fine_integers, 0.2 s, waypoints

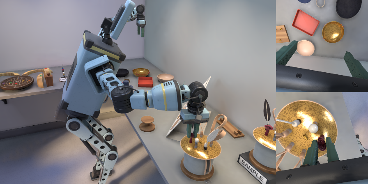R 384 -695 195, -1 -3 -100, -99 13 0, 19. L 455 438 421, 0 0 -100, 0 100 0, 110. Base. Camera -45 -1366 774, 23 87 -44, 97 -25 1
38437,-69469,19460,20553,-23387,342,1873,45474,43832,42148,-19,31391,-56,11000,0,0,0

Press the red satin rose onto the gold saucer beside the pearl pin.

38193,-69611,18060,20723,-23260,190,1006,45605,43714,42204,-22,31420,-7,11000,-3,8,1
